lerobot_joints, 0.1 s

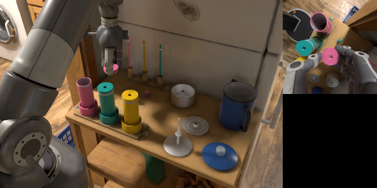R joints 2 44 35 91 -43 68 -14, 589 239 199, -9 2 -100, 80 59 -6, 52, tips 0 -36 175, 30 24 178, 0 40 178, -30 25 176. Torso joints 851. Base. Camera -95 -447 823, 61 48 -62, 60 -80 -3
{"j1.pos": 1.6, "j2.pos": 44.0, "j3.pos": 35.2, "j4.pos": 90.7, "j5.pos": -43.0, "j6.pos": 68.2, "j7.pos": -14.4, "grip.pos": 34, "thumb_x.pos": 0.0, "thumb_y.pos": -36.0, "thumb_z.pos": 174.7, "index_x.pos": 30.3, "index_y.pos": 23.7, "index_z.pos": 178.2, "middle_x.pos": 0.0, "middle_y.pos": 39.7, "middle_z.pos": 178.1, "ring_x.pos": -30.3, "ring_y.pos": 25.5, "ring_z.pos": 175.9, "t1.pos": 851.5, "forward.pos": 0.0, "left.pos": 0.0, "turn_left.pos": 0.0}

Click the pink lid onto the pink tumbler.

{"j1.pos": 1.3, "j2.pos": 42.5, "j3.pos": 37.0, "j4.pos": 91.5, "j5.pos": -44.1, "j6.pos": 70.8, "j7.pos": -21.2, "grip.pos": 25, "thumb_x.pos": 0.0, "thumb_y.pos": -9.7, "thumb_z.pos": 166.4, "index_x.pos": 30.3, "index_y.pos": 5.6, "index_z.pos": 171.9, "middle_x.pos": 0.0, "middle_y.pos": 18.5, "middle_z.pos": 173.8, "ring_x.pos": -30.3, "ring_y.pos": 22.6, "ring_z.pos": 175.3, "t1.pos": 851.5, "forward.pos": 0.0, "left.pos": 0.0, "turn_left.pos": 0.0}
